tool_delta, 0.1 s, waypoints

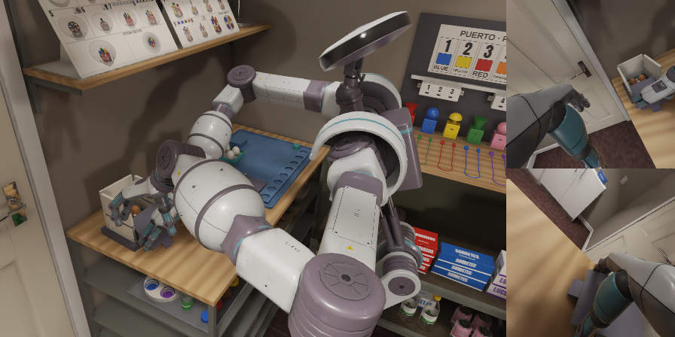R -279 895 1030, -27 94 21, -56 2 -83, 119, tips 21 -12 152, 30 135 150, 6 128 154. L -240 627 760, -1 100 0, 96 1 -29, 119, tips 22 14 152, 30 -130 154, 6 -130 154. Base. Camera 931, 3 51 86, 100 -5 0

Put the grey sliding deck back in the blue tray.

R508499492500500500490t500509503i499495502m500497501 L501499500499500501500 B500500500
